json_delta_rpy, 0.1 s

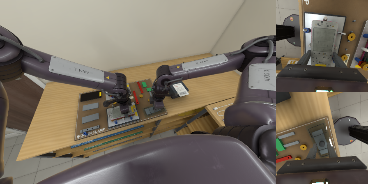R 368 -209 63, 0 0 -100, -98 20 0, 34. L 399 -11 65, 0 1 -100, 100 1 0, 74. Base. Camera 127 -22 626, 57 -16 -81, -27 -96 0

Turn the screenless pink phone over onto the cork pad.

{"left": {"position": {"x": 0.8, "y": -0.3, "z": -1.9}, "grip": 0.59}}
